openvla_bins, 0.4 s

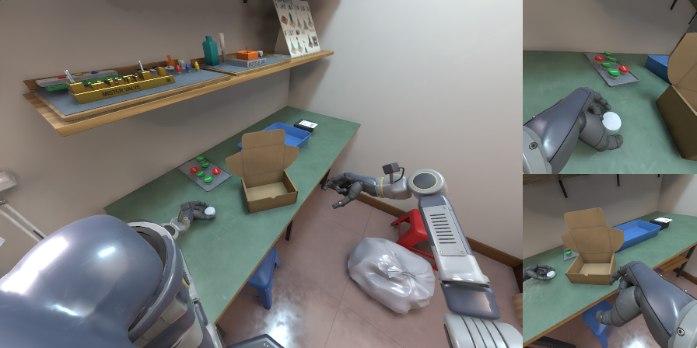R 232 73 586, -70 59 39, -13 -65 75, 41, tips 15 8 124, 15 85 126, 7 43 75, -10 40 66, -21 39 60. L -220 156 744, 63 18 75, 58 53 -62, 36, tips 15 -11 125, 15 -82 125, 6 -43 74, -10 -40 65, -21 -39 59. Base. Head 31 40. Camera 626, 0 -76 -65

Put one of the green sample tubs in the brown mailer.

128 128 128 128 128 128 109 128 128 128 128 128 128 128 128 128 128 128 128 128 128 128 128 129 129 128 128 128 85 127 129 128 127 129 128 128 128 130 128 128 129 128 128 130 128 128 128 128 128
